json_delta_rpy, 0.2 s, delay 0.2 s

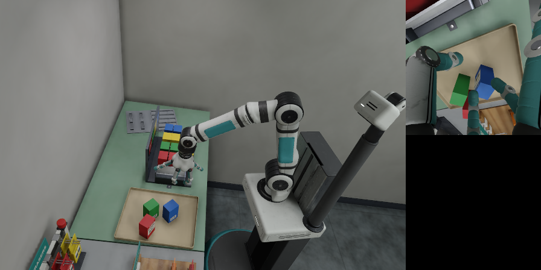R 479 -117 176, 8 -2 -100, -1 100 -2, 58, tips 0 -37 147, 110 -35 132, 22 30 147, -22 30 146, -111 -36 131. Base. Camera 654 774 1228, -21 -73 -65, -98 16 13

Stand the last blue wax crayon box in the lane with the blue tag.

{"arm": {"position": {"x": 15.8, "y": 37.3, "z": -15.5}, "rotation": {"roll": -0.1, "pitch": 1.5, "yaw": 11.7}}}
